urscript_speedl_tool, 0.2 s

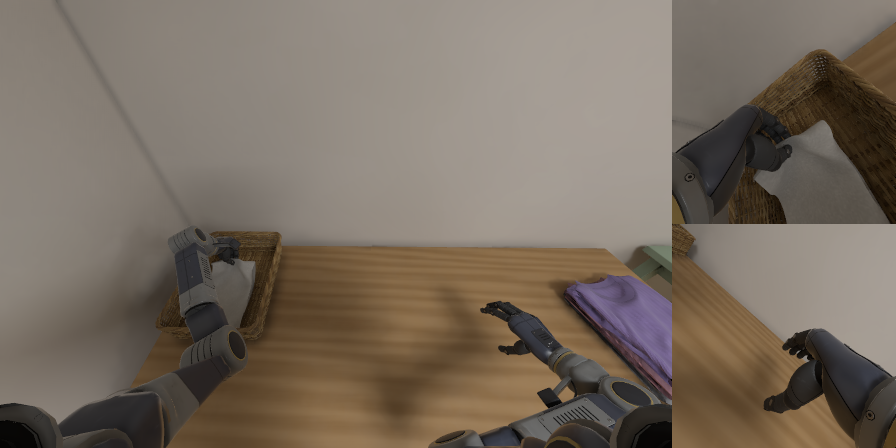R 431 620 261, -13 88 45, -23 -47 85, 83, tips 15 -3 124, 21 96 125, 4 96 125, -13 96 122, -27 95 107. L -370 637 505, 0 100 -5, 1 -5 -100, 4, tips 15 -43 122, 22 -62 126, 4 -62 125, -13 -58 122, -28 -58 110. Base. Head 0 42. Camera 1543, 0 67 74, 100 0 0

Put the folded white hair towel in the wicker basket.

speedl(in_tool([0.000, 0.000, 0.000, 0.00, 0.00, 0.00]), a=5) # right
rq_move(35) # right
set_thumb([0.000, 0.000, 0.000]) # right
set_index([0.000, 0.000, 0.000]) # right
set_middle([0.000, 0.000, 0.000]) # right
set_ring([0.000, 0.000, 0.000]) # right
set_little([0.000, 0.000, 0.000]) # right
speedl(in_tool([0.004, -0.056, 0.053, -0.05, 0.01, 0.00]), a=5) # left
rq_move(255) # left
set_thumb([0.000, 0.000, 0.000]) # left
set_index([0.000, 0.000, 0.000]) # left
set_middle([0.000, 0.000, 0.000]) # left
set_ring([0.000, 0.000, 0.000]) # left
set_little([0.000, 0.000, 0.000]) # left
set_base([0.000, 0.000, 0.00])
set_head([0.00, 0.00])
